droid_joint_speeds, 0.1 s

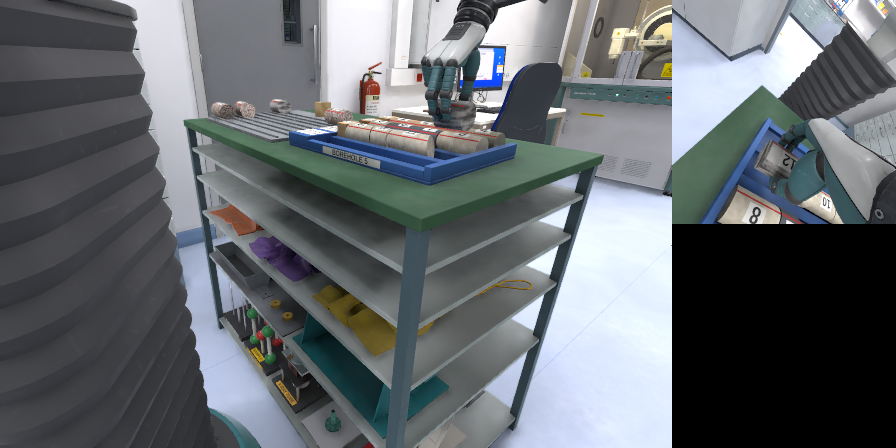R joints -12 80 75 102 -102 -145, 216 -619 985, 6 -7 -100, -63 77 -9, 42, tips 15 19 124, 25 76 125, 7 76 125, -10 43 56, -22 42 51. Torso joints 453. Base. Camera -433 -406 1060, 91 -2 -41, -1 -100 1

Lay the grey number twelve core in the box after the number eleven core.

[0.41, -0.47, -0.15, -0.57, -0.26, -0.02, 0.72, 0.000, 0.000, 0.000, 0.000, 0.000, 0.000, 0.000, 0.000, 0.000, 0.000, 0.000, 0.000, 0.000, 0.000, 0.000, 0.000, 0.000, 0.000, 0.00]
